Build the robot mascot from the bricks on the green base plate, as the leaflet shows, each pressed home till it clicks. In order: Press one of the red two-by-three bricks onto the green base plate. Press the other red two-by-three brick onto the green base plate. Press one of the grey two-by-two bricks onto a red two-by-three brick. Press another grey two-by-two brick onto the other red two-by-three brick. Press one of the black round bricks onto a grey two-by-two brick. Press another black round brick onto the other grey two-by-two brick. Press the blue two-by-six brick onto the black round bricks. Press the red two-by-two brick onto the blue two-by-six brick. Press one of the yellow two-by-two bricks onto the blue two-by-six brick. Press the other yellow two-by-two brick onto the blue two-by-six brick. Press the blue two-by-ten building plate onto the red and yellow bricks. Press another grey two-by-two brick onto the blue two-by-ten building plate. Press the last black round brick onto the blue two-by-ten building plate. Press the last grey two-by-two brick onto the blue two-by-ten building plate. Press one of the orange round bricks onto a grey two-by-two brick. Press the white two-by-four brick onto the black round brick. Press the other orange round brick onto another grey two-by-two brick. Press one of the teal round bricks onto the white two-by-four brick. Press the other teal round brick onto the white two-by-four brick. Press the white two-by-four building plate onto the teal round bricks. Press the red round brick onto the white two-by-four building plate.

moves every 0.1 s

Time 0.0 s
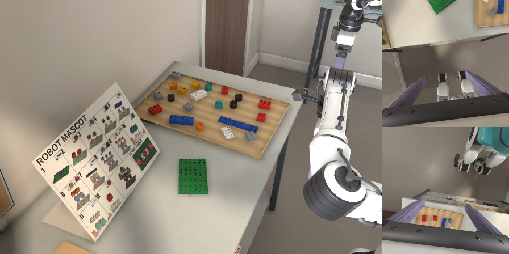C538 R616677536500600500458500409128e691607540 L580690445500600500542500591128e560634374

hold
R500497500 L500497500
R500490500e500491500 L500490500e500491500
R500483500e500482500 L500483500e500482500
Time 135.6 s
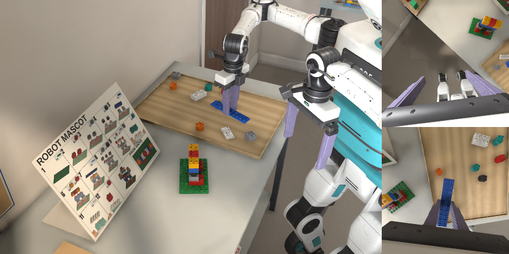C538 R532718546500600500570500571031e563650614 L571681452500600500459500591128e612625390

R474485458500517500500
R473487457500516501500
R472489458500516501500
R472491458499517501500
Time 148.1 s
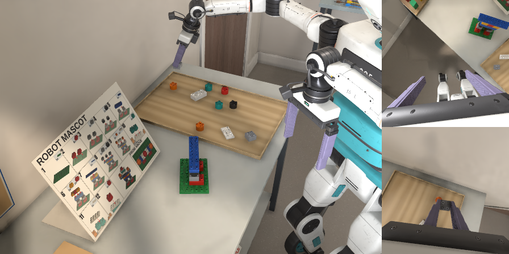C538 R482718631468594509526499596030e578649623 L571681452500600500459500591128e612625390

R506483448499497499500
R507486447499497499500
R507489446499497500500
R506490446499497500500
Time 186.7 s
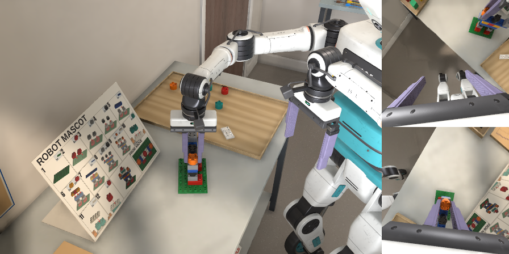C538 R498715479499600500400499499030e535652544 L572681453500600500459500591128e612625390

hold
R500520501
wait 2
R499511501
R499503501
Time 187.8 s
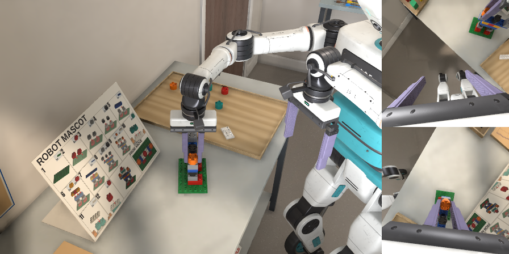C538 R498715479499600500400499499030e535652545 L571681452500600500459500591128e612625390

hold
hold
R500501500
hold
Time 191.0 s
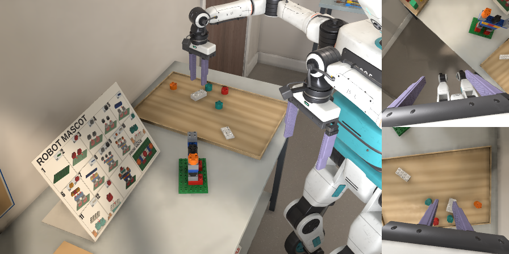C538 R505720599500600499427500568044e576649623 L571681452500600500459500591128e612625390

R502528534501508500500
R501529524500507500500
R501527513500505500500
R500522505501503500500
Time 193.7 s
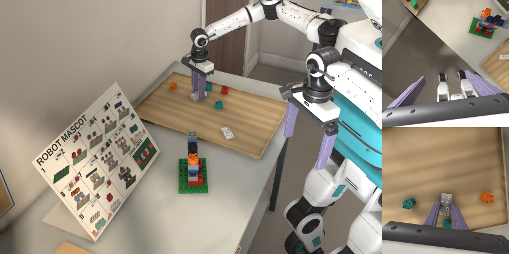C538 R505745611500600500436499576031e575651622 L571681452500600500459500591128e612625390

R500492500
R500482499
R500472498500499499500
R500464492500496499500
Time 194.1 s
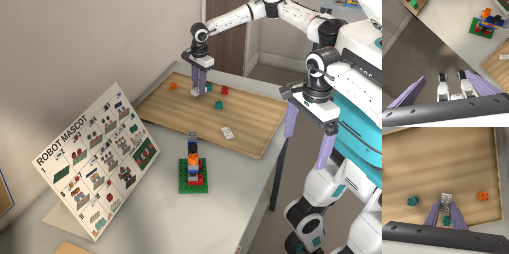C538 R505738611500600500435499576031e577650623 L571681452500600500459500591128e612625390

R499458483500493500500
R498459473500492500500
R498465464500491499500
R497471457500490499500
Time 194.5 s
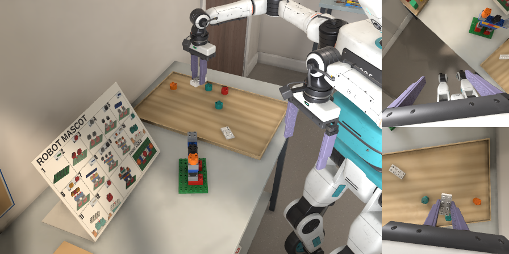C538 R505720599499600500426499568031e576649623 L571681452500600500459500591128e612625390

R497475454500490499500
R497479452500491499500
R496482451500491500500e477499485 Le500500500
R496485450499490500500
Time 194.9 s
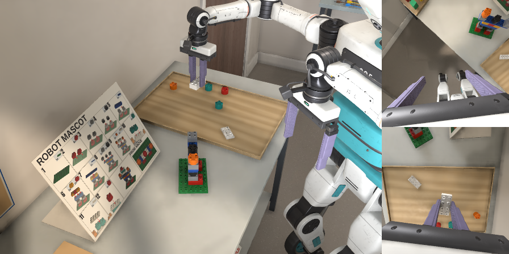C538 R504711581500600501418499558031e567650617 L571681452500600500459500591128e612625390

R497485450499491500500
R497488449500491499500
R496489449500491500500
R496490449500491500500
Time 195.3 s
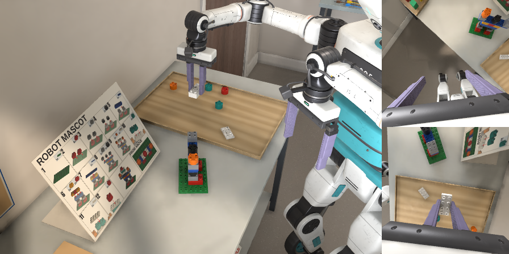C538 R502705556500600501410500544031e555649606 L571681452500600500459500591128e612625390

R497491448499490500500
R497492448499490500500e476495467 Le500501500
R496493448500491500500e477494463
R496494448500490500500e479495461
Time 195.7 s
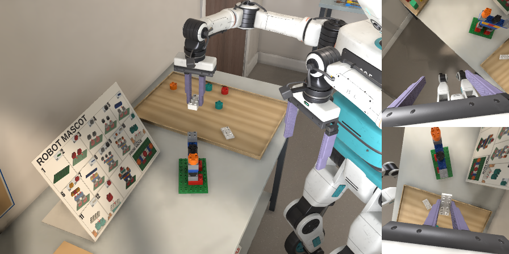C538 R501701536500600501405500532031e544648591 L571681452500600500459500591128e612625390

R497496448499490500500
R497497449499490501500
R496499449500489501500
R496502452500489501500
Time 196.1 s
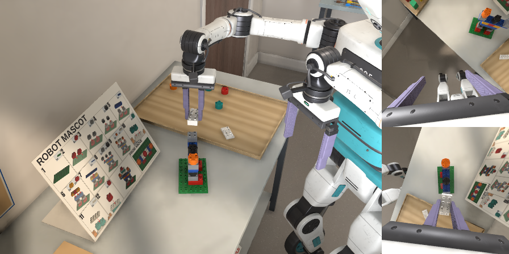C538 R499699510501600501401500514031e537646572 L571681452500600500459500591128e612625390

R497505458500490501500
R498510469499491501500
R499516482499493500500
R499517493
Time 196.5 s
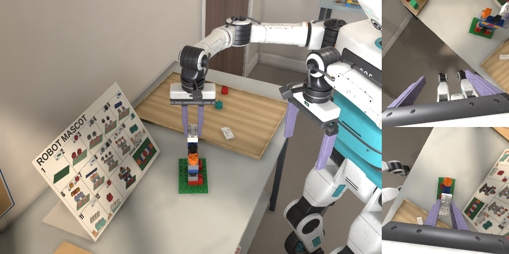C538 R498704496500600501400500501031e535648560 L571681452500600500459500591128e612625390

R500513498
R500507500
R500502501500499500500
hold
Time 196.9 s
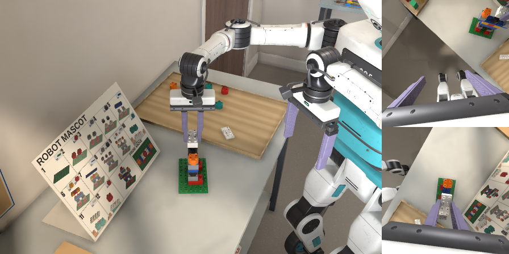C538 R498708495500600501400500499031e535649559 L571681452500600500459500591128e612625390

R500500500500500500500
hold
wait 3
R501507500
R501514500500499500500
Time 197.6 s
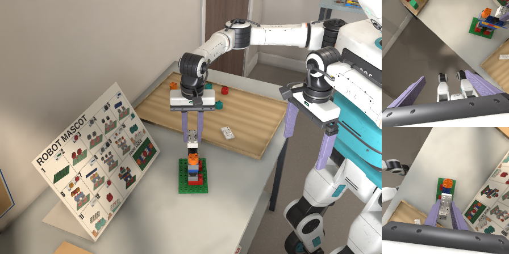C538 R498709495500600501400500499031e535650560 L571681452500600500459500591128e612625390

R500514501
R500509501
R500504500
hold
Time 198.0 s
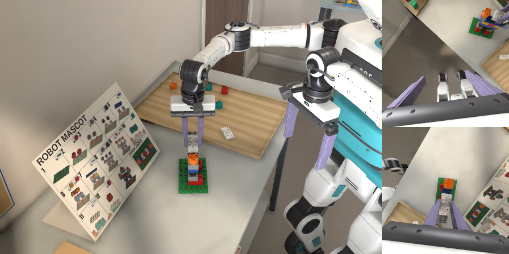C538 R498713495500600501400500499031e535652560 L571681452500600500459500591128e612625390

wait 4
R500500499
hold
hold
hold
R500502500
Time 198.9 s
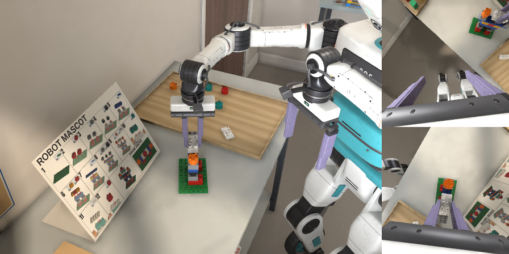C538 R498713495500600501400500499031e535652560 L571681452500600500459500591128e612625390

R500504500
R500505500
R500507500
R500510500
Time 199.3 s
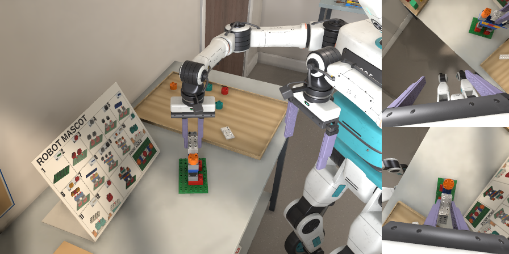C538 R498714495500600500400500499031e535652560 L571681452500600500459500591128e612625390

R500512500
R500512500
hold
hold
R500506500
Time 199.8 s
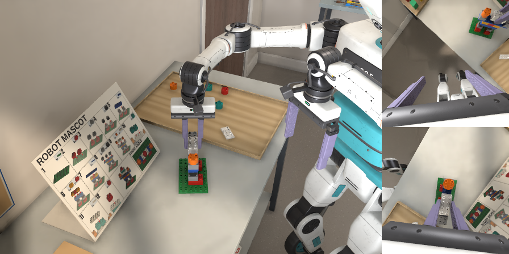C538 R498715495500600500400500499031e535653560 L572681452500600500459500591128e612625390

R500502500
R500501500
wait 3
R500500500500500500514
hold
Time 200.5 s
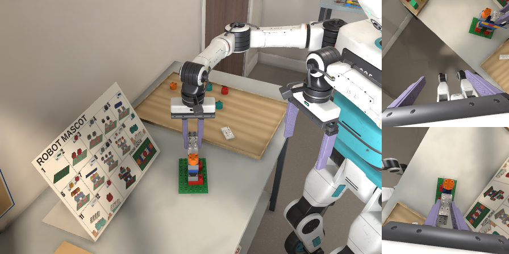C538 R498715495500600500400500499031e535653560 L571681452500600500459500591128e612625390

hold
hold
hold
R500501500
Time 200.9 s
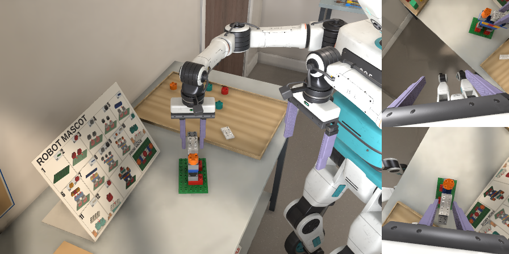C538 R498715495500600500400500499045e535653560 L571681452500600500459500591128e612625390

R500499500
R500495500
R500488501500499500500
R499480506501497500500
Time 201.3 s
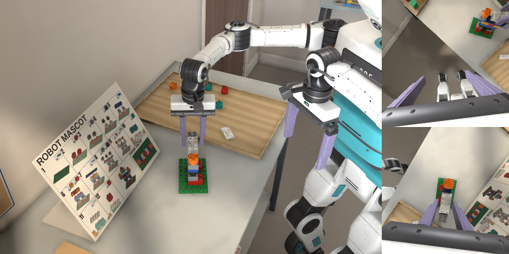C538 R498712495500600500400500498045e535651560 L571681452500600500459500591128e612625390

R498475514501494500500
R496480530502491500500
R493489546502488500500
R492496552502488500500
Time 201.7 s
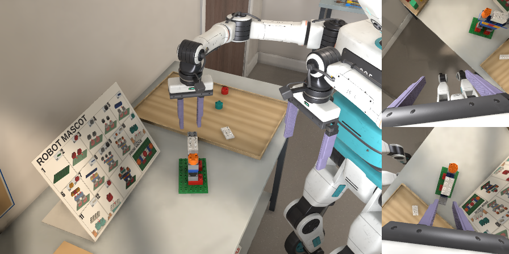C538 R496704508499600503401499485045e536648569 L571681452500600500459500591128e612625390

R492499553502489500500
R492500552502490500500
R492502552502490500500
R492503553502491500500
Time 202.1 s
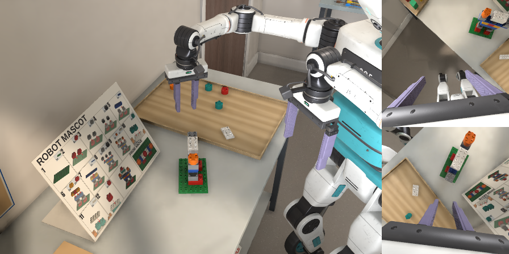C538 R492704534498600505406499467045e541648585 L571681452500600500459500591128e612625390

R493503553502491500500
R492504552502491500500
R492505551502491501500
R492506551502491501500
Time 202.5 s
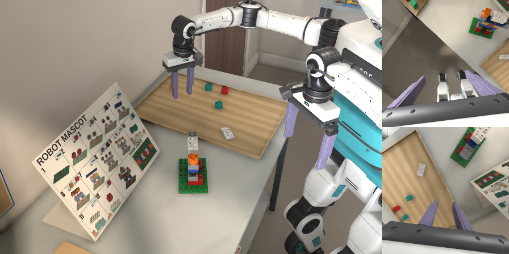C538 R489706554496600507410500456045e548649598 L571681452500600500459500591128e612625390

R492506552502491501500
R492507552502491501500
R492508551502491501500
R492508552502491501500
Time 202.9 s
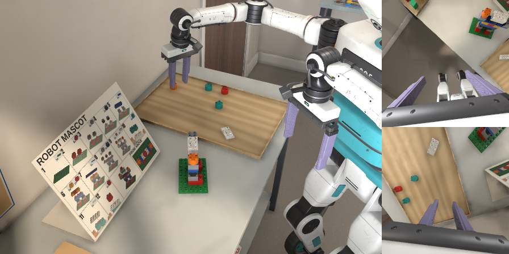C538 R485709577494599508418500443045e556650607 L571681452500600500459500591128e612625390

R492509552502490501500
R493511551502490501500
R492513550501491501500
R492515550501491501500
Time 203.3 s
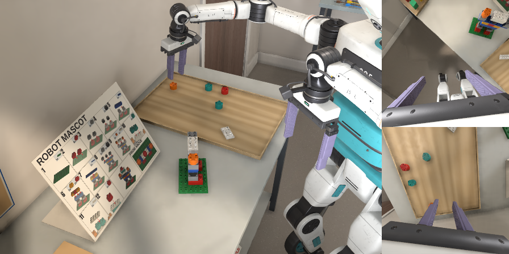C538 R481715603491599509428500431045e561650612 L571681452500600500459500591128e612625390

R492516548502490502500
R493520546502490502500
R494524543502490502500
R494527535502491502500
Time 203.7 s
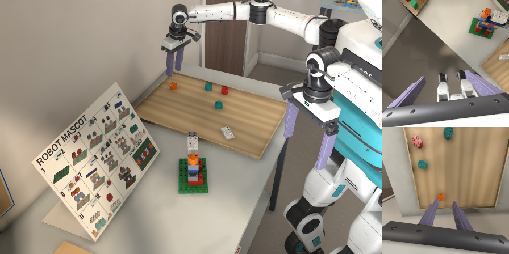C538 R479723621488599509438500422045e562652613 L571681452500600500459500591128e612625390

R496529524501492502500
R498527513501494501500e496505497
R499523506501497501500e498503498
R499516501
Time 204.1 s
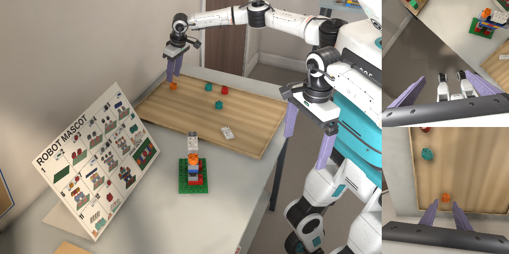C538 R478735628486599509445500416045e561655611 L571682452500600500459500591128e612625390

R500510500
hold
R500501500
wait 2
R500500499500499500500
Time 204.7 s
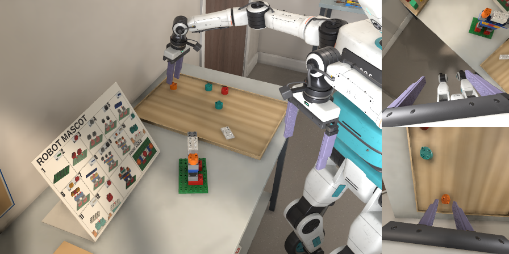C538 R478737628485598509445500416045e560655611 L571681452500600500459500591128e612625390

hold
R500500500
hold
R500501500
R500506500
R500512500
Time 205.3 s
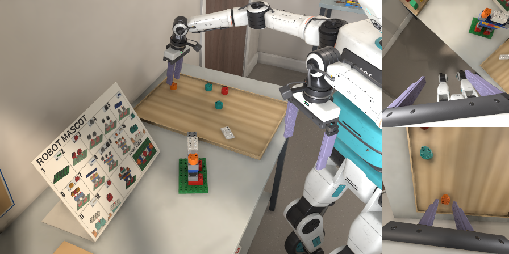C538 R478737628485598509446500416045e560656611 L571681452500600500459500591128e612625390

R501515500
R501515500
R500511500
R500507500
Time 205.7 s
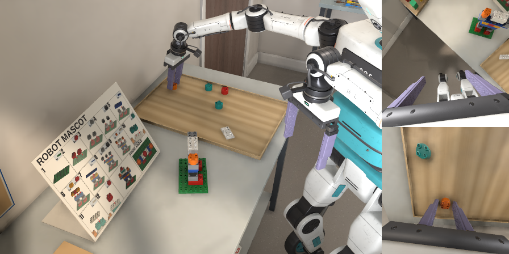C538 R478744628485598509446500416045e559658610 L571681452500600500459500591128e612625390

hold
R500501500
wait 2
R500500500500500500460
R500500500500500500460
R500500500500500500460
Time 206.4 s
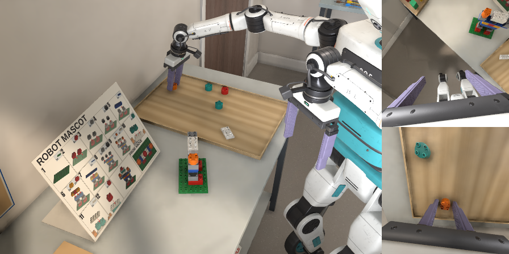C538 R478745628485598509446500416045e559658610 L571681452500600500459500591128e612625390

hold
R500500500500500500469
hold
R500499500
R500494500
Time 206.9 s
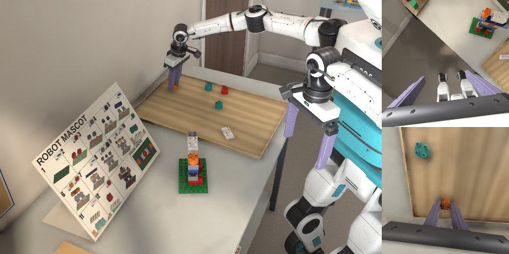C538 R478745628485598509446500416030e559658610 L571681452500600500459500591128e612625390

R500487500
R500476499500501500500
R501467496500503500500
R502460488500506500500
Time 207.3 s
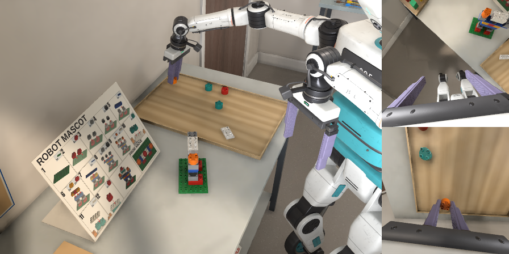C538 R478735627485598510444500417030e561655612 L571681452500600500459500591128e612625390

R504458476500509499500
R506462466500510499500
R507468460500510500500
R508473456500511500500
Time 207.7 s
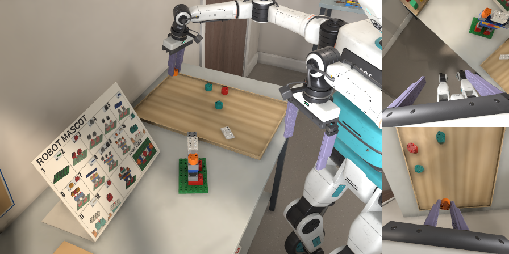C538 R480718614486598512433500426030e564651615 L571681452500600500459500591128e612625390

R508478453499511499500
R508482450499510499500
R508484449499510499500
R508485450499511499500e485495488
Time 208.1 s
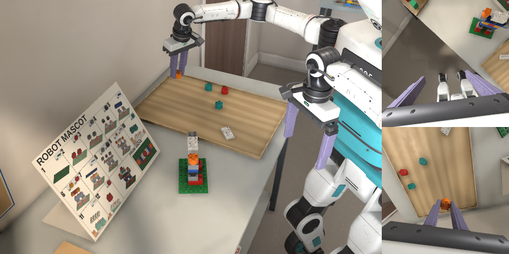C538 R484709592489598514422500438030e561650612 L571681452500600500459500591128e612625390

R509487449500511499500e483495485
R509488448500510500500e483497482
R509490449499510500500e483498480
R508491449499511500500e481497477
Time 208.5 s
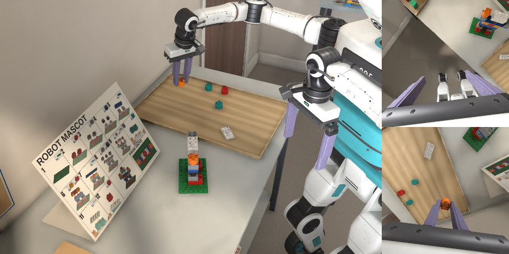C538 R488704570491598515413500451030e553648604 L571682452500600500459500591128e612625390

R508492448500511500500e480495473
R509493448500510499500e480496471
R509493448499510500500
R509495448499511500500
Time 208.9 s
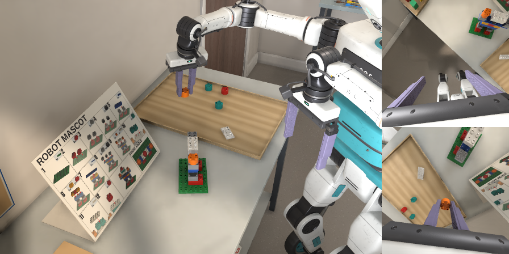C538 R491700549494598517407500464030e544646591 L571681452500600500459500591128e612625390

R509497448500511500500e484494465
R509498448500512500500e485491462
R508499449499512500500e488488462
R508503454499512500500e491490465
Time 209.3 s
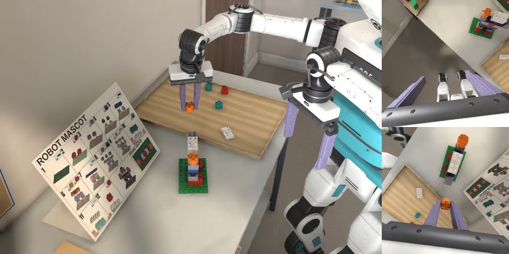C538 R496699526497598518402500482030e538643574 L571681452500600500459500591128e612625390

R506507462499511500500e494497471
R504514475499509500500e496502480
R502518488500506500500e498506490
R500515496e499507497
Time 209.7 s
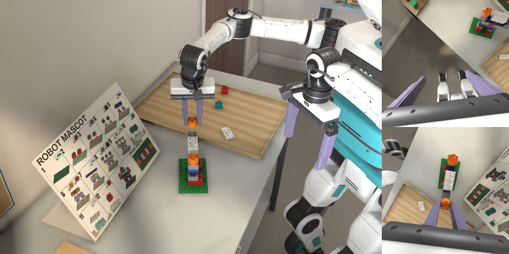C538 R498705512500598518400500498030e536643565 L571681452500600500459500591128e612625390

R500510499
hold
R500501500
hold
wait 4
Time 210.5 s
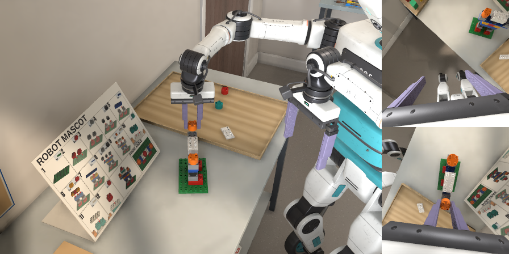C538 R498707511500598518400500498030e536644564 L571681452500600500459500591128e612625390

R500508500
R500514500
R500513501
R500508500
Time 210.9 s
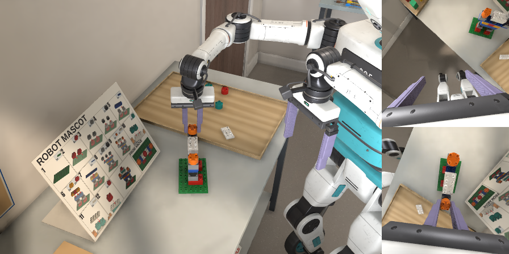C538 R498711511500598518400500498030e536646565 L571681452500600500459500591128e612625390

R500504500
R500502500
hold
R500500500
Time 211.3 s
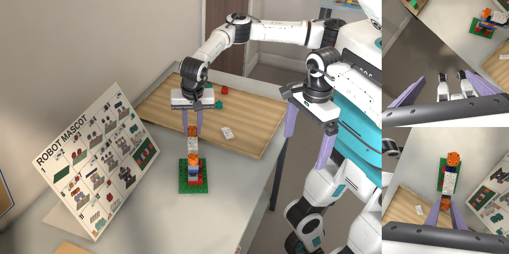C538 R498713511500598518400500498030e536647565 L571681452500600500459500591128e612625390

hold
R500501500
R500504500
R500506500
R500507500
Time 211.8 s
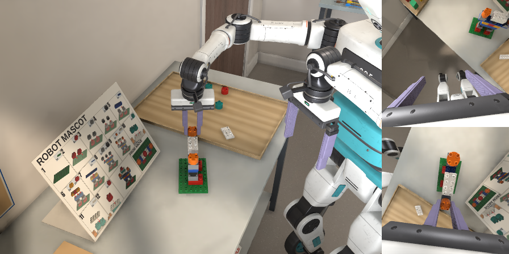C538 R498713511500598518400500498030e536647565 L571681452500600500459500591128e612625390

R500510500
R500512500
R500511500
hold
R500512500
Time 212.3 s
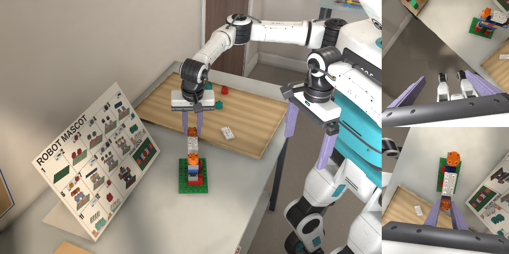C538 R498714511499598518400500498030e536647564 L572681452500600500459500591128e612625390

hold
hold
R500506500
R500502500
R500501500
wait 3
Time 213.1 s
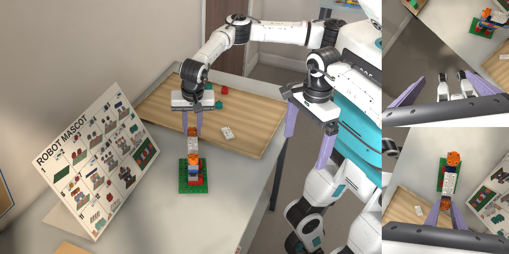C538 R498714511500598518400500498030e536647565 L571681452500600500459500591128e612625390

R500501500500500500514
hold
hold
hold
R500499500
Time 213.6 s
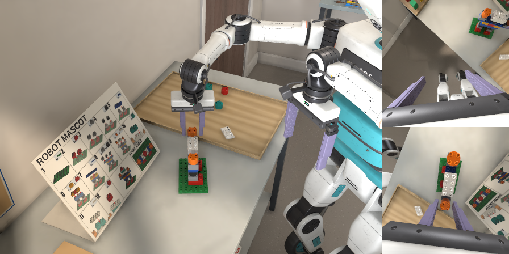C538 R498715511500598518400500498044e536647565 L571681452500600500459500591128e612625390

R500494500
R501488501
R502479506499497500500
R504474513498494500500
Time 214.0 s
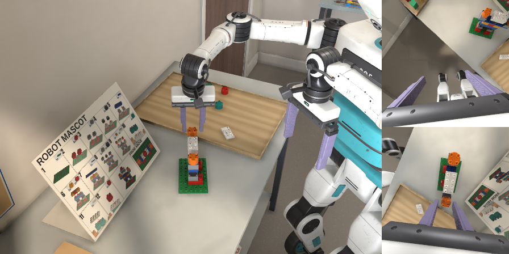C538 R498709512499599517400500496044e536645566 L571681452500600500459500591128e612625390

R509480529498492500500
R515490543497490499500
R517497549497490499500
R518502550497490499500
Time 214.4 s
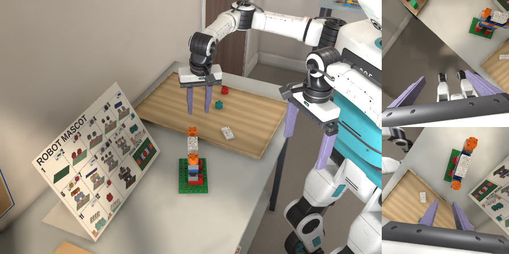C538 R504703529497599512402499482044e542644586 L571681452500600500459500591128e612625390

R518506549498490498500
R517507549498491498500
R517509550498491498500
R517511550498491498500
